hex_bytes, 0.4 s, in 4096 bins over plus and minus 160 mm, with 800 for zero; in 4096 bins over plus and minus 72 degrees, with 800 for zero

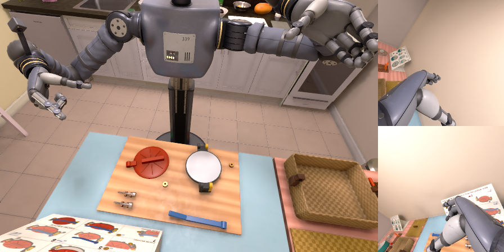R -275 331 345, 94 30 -16, -17 -1 -99, 72, tips 15 -12 123, 15 105 124, 6 44 76, -10 40 69, -21 38 62. L 235 127 294, -41 18 -89, -90 6 43, 96, tips 15 12 123, 21 -106 124, 4 -106 125, -13 -107 122, -28 -104 102. Camera 770, 4 77 63, 100 -5 0

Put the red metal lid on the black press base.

8008008008008008004128008008008008008008008008008008008007FC8107F58008008008008008003A98008008007BA80080081AB0B61A81AB4965F84EABB7D1
